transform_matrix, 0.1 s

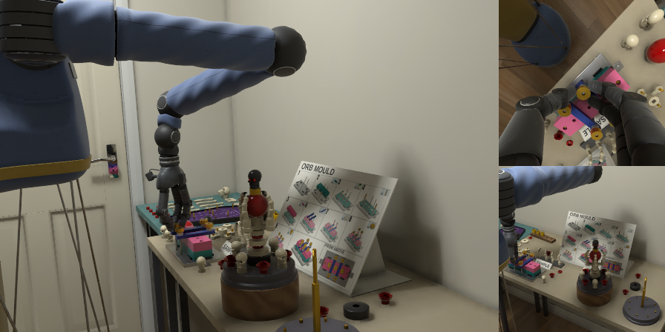R 419 106 103, 1 2 -100, 75 66 2, 20, tips 0 -22 177, 15 20 178, -15 21 177. Base. Camera 53 -1442 505, 37 92 -15, 92 -38 -5
matrix: -0.656 0.754 0.011 0.419 0.754 0.656 0.023 0.106 0.010 0.023 -1.000 0.103; gripper: 0.020; thumb: 0.000 -0.022 0.177; index: 0.015 0.020 0.178; middle: -0.015 0.021 0.177
base: 0.000 0.000 0.000

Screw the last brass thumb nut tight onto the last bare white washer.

matrix: -0.663 0.749 0.010 0.419 0.749 0.663 0.024 0.106 0.012 0.023 -1.000 0.103; gripper: 0.025; thumb: 0.000 -0.025 0.177; index: 0.015 0.023 0.178; middle: -0.015 0.022 0.177
